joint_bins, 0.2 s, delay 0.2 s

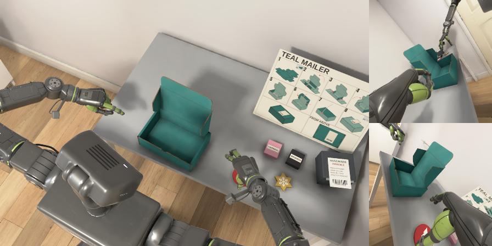R joints -18 109 -7 127 131 -9 -44, 391 -256 912, 17 20 -96, 68 68 26, 96, tips 15 -12 123, 24 106 124, 6 106 125, -10 40 66, -22 39 59. L joints 1 94 -22 115 162 -38 -93, 374 265 918, 18 -44 -88, -36 80 -47, 0, tips 33 -78 95, 29 -110 122, 5 -40 64, -10 -38 59, -22 -37 55. Torso joints 374. Base. Camera -119 -309 2136, 43 22 -88, 47 -88 1

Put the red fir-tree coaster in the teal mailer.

114 172 127 125 150 149 150 255 128 128 128 128 128 128 128 128 128 128 128 128 128 128 128 128 128 128 128 128 128 128 0 128 128 128 128 128 128 128 128 128 128 128 128 128 128 128 128 128 128 128
